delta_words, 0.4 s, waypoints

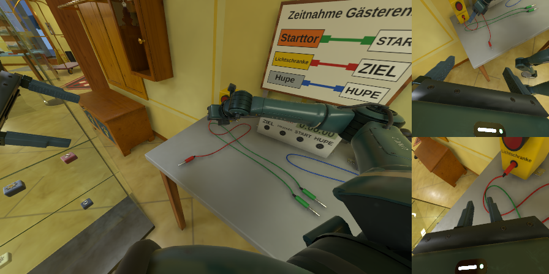R 34 308 518, -32 64 70, 95 19 26, 31. L -295 152 255, 65 61 46, 27 38 -89, 110. Base. Camera 397, 0 62 78, 100 0 0

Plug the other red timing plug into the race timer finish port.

R left 15 near 35 tipaway 1 ccw 26 tipright 2
